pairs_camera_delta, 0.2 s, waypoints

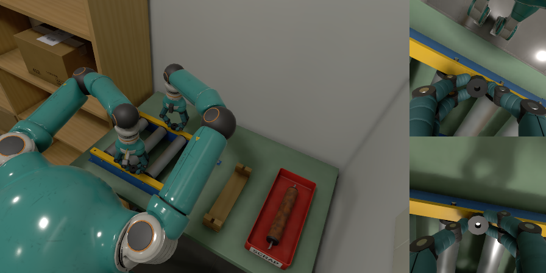R -119 -44 1106, -8 69 72, 96 24 -12, 18, tips 0 -19 145, 12 15 146, -12 16 146. L -241 106 947, -10 69 72, -99 -10 -4, 19, tips 0 19 145, 12 -18 146, -12 -16 146. Base. Camera 861, 9 -70 -71

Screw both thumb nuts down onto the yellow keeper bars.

R: position x=+1 y=+0 z=-2 rotation rx=-1.5 ry=+12.2 rz=+12.5 grip=-13 thumb thumb_x=+0 thumb_y=-1 thumb_z=+0 index index_x=+0 index_y=+1 index_z=+0 middle middle_x=+0 middle_y=+1 middle_z=+0 | L: position x=+2 y=+1 z=-2 rotation rx=-1.6 ry=+12.5 rz=+12.1 grip=-12 thumb thumb_x=+0 thumb_y=+1 thumb_z=+0 index index_x=+0 index_y=-1 index_z=+0 middle middle_x=+0 middle_y=-1 middle_z=+0 | base forward=+0 left=+0 turn_left=+0.0
